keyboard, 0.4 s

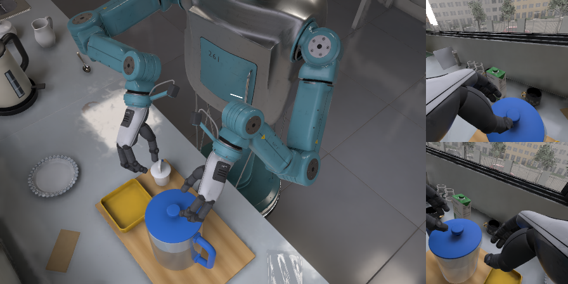R -134 776 498, 35 89 -29, -65 0 -76, 23, tips 15 28 124, 21 66 125, 4 66 125. L -40 772 398, -58 82 -4, -6 0 100, 45, tips 15 -17 125, 21 -77 125, 4 -77 125. Camera 1860, 2 81 59, 100 -3 0

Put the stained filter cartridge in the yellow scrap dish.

L> a12 f22 s1 x7 thumb 0 -4 0 index 0 2 0 middle 0 1 0
